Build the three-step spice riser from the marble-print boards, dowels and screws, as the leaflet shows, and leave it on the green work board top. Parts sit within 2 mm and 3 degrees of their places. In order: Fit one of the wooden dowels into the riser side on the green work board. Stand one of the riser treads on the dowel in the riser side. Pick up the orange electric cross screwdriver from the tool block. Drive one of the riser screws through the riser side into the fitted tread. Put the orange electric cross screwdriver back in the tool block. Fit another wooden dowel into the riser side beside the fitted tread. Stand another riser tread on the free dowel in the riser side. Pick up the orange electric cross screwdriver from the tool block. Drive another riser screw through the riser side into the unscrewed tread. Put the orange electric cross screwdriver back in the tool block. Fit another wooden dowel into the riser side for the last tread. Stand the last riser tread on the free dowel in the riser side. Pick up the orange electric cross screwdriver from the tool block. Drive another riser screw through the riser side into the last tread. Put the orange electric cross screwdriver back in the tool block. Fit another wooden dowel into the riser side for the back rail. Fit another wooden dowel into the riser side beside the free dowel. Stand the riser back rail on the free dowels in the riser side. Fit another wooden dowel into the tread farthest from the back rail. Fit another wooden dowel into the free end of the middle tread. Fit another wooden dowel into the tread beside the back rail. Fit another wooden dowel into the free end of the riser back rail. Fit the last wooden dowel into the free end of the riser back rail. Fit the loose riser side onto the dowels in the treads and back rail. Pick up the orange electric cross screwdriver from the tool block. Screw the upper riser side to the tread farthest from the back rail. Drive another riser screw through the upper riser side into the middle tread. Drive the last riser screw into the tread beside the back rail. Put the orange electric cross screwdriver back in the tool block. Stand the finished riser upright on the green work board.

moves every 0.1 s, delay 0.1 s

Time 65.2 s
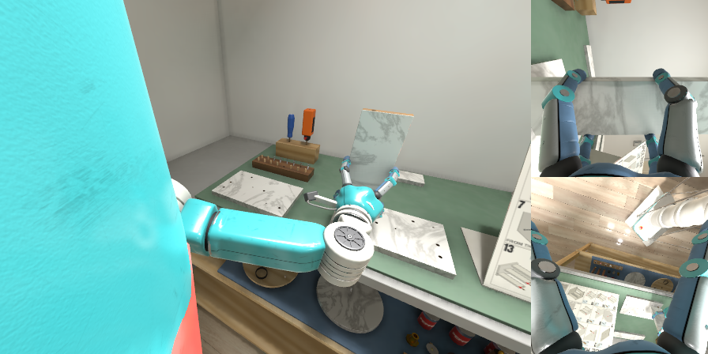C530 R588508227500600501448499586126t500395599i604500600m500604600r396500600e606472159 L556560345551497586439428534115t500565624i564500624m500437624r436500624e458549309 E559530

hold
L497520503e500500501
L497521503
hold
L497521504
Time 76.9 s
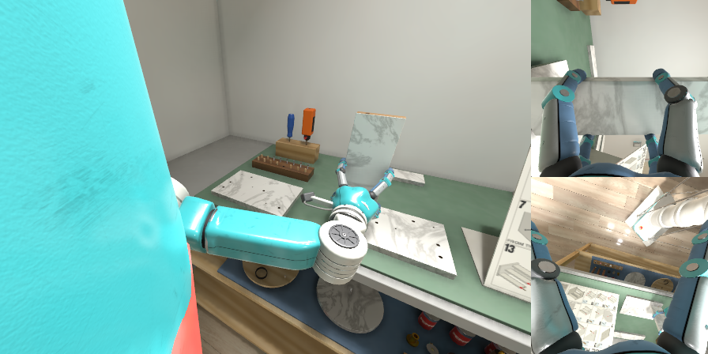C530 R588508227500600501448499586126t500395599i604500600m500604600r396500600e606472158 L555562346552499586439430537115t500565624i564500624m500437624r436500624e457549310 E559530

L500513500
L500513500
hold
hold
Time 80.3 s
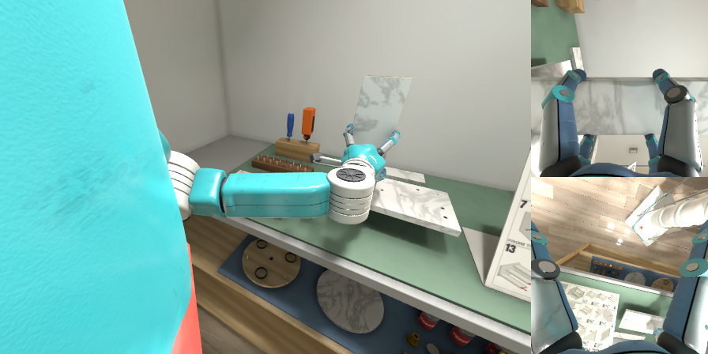C530 R588508227500600501448499586126t500395599i604500600m500604600r396500600e606472158 L561545361552500585439430537115t500565625i564500624m500437624r436500624e460544318 E559530

L504486510
L501492504
hold
hold
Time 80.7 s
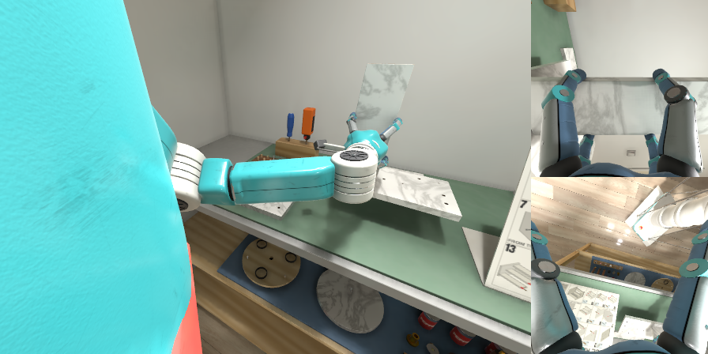C530 R588508227500600501448499586126t500395599i604500600m500604600r396500600e606472158 L563541365552500585439430537115t500565625i564500624m500437624r436500624e463542321 E559530

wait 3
L498497499
hold
L498496499
hold
L498497499500500498500
B501500500
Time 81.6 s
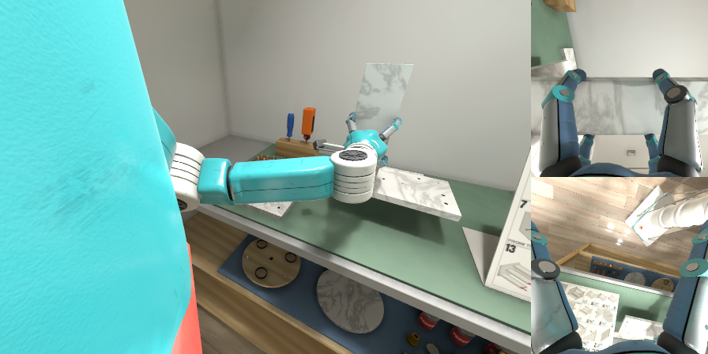C530 R588508227500600501448499586126t500395599i604500600m500604600r396500600e606472158 L562540365552500585439430537115t500565625i564500624m500437624r436500624e463542321 E559530

L499497499 B509500500
B524500500
L503499501500500498500 B538500500
L505500502 B547500500
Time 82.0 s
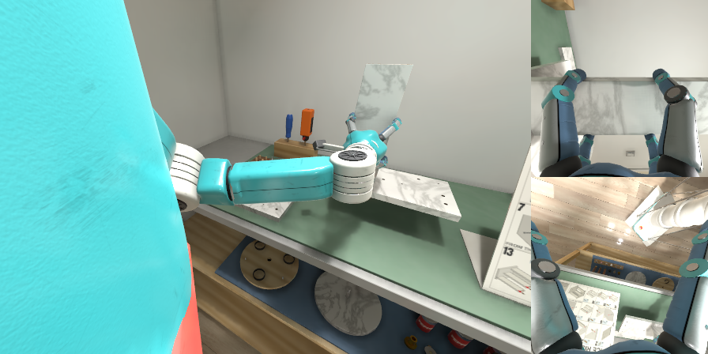C530 R588508227501600501448499586126t500395599i604500600m500604600r396500600e607472159 L563540365552500585439430537115t500565625i564500624m500437624r436500624e464542322 E559530

B550500501
B545500501
B536500501
B520500500
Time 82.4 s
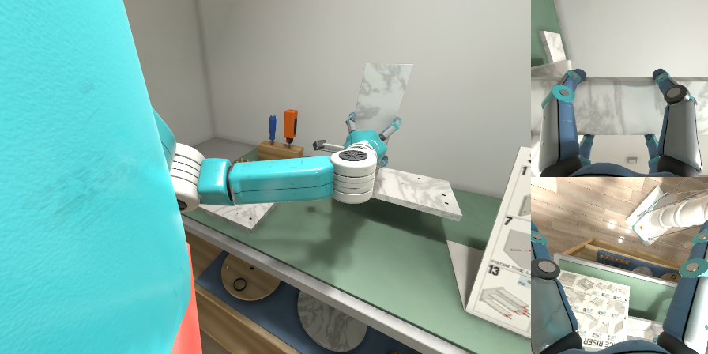C530 R588508227500600501448499586126t500395599i604500600m500604600r396500600e605472157 L562541365552500585439430538115t500565625i564500624m500437624r436500624e462542321 E559530

hold
hold
hold
hold
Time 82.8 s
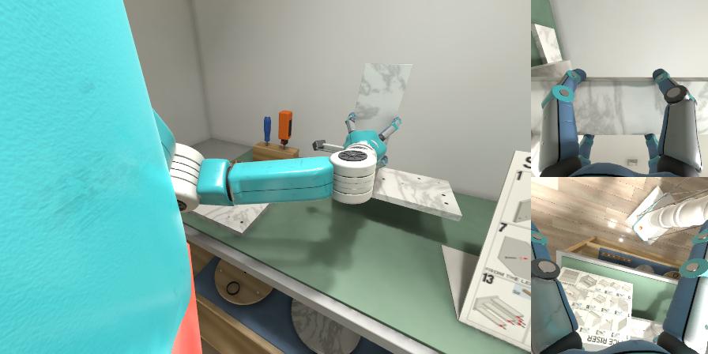C530 R587508227500600501448499586126t500395599i604500600m500604600r396500600e606472158 L562540365552500585439430537115t500565625i564500624m500437624r436500624e463542321 E559530

hold
hold
hold
hold
